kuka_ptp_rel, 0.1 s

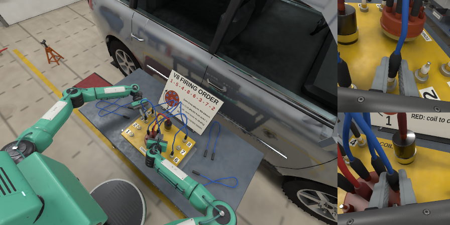R joints 93 35 -113 123 18 -55 -90, 587 -36 143, 72 40 -56, 48 -87 0, 16. L joints 70 37 -85 64 -31 81 -102, 640 150 99, -36 -86 -37, -92 39 0, 15. Torso joints 700. Base. Camera 305 -279 1023, 43 30 -85, 64 -76 6

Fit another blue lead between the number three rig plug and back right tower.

R: PTP_REL {A1 0.11, A2 -0.11, A3 -0.06, A4 -0.05, A5 0.22, A6 -0.09, A7 -0.17}
R: GRIP(25.6)
L: PTP_REL {A1 -0.01, A2 -0.05, A3 0.00, A4 -0.08, A5 0.02, A6 0.08, A7 0.00}
L: GRIP(30.4)
